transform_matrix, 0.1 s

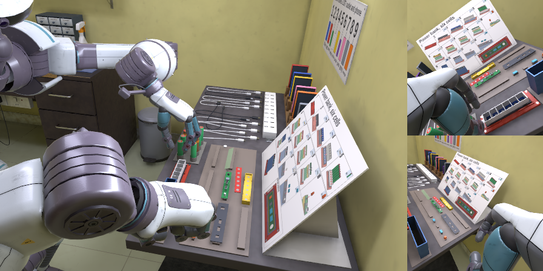R 755 -355 169, -17 26 -95, 85 52 -1, 11, tips 24 36 133, 26 80 135, 9 54 92. L 656 54 91, 4 0 -100, -100 -2 -4, 25, tips 22 -35 154, 30 -80 155, 6 -80 155. Base. Camera 855 -712 578, -14 86 -50, 98 18 4
right matrix: -0.497 0.852 -0.166 0.755 0.813 0.524 0.255 -0.355 0.304 -0.008 -0.953 0.169; gripper: 0.011; thumb: 0.024 0.036 0.133; index: 0.026 0.080 0.135; middle: 0.009 0.054 0.092
left matrix: 0.018 -0.999 0.042 0.656 -1.000 -0.018 -0.002 0.054 0.003 -0.042 -0.999 0.091; gripper: 0.025; thumb: 0.022 -0.035 0.154; index: 0.030 -0.080 0.155; middle: 0.006 -0.080 0.155
base: 0.000 0.000 0.000

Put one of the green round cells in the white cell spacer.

right matrix: -0.497 0.852 -0.166 0.755 0.813 0.524 0.254 -0.355 0.303 -0.009 -0.953 0.169; thumb: 0.024 0.035 0.133
left matrix: 0.001 -0.999 0.038 0.649 -1.000 -0.001 0.007 0.089 -0.007 -0.038 -0.999 0.096; gripper: 0.024; thumb: 0.021 -0.035 0.154; index: 0.029 -0.081 0.155
